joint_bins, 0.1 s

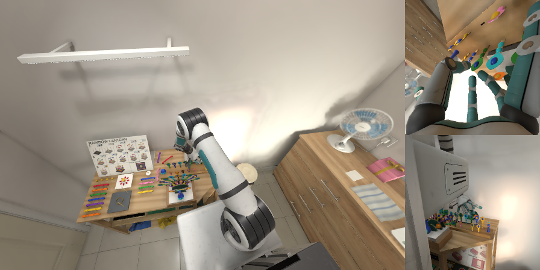R joints -13 63 92 -45 47 61, 573 -18 123, -6 -55 -84, 98 -17 4, 22, tips 0 -19 146, 112 -36 129, 11 15 147, -11 16 147, -112 -37 130. Torso joints 873. Base. Camera 18 162 1037, 63 -22 -74, -32 -95 0

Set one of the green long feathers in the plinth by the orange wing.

128 129 127 128 128 128 35 128 128 128 128 128 128 128 128 128 128 128 128 128 128 128 128 128 128 128
